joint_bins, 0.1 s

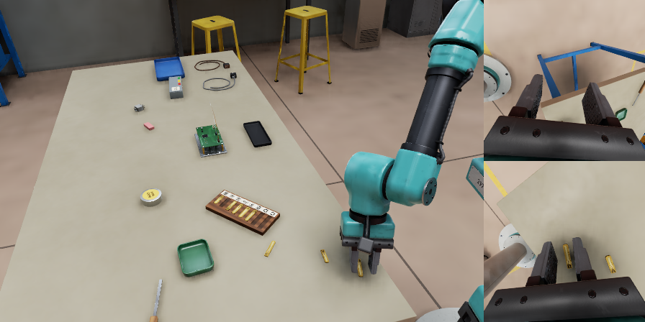R joints -35 56 96 -7 27 -40, 582 162 40, 4 30 -95, 99 -15 0, 26. L joints 14 15 130 -69 23 130, 518 428 154, 32 14 -94, 95 -11 30, 59. Camera 806 685 668, 1 -82 -57, -100 2 -5

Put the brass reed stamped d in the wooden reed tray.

128 128 128 128 128 128 71 128 128 128 128 128 128 161
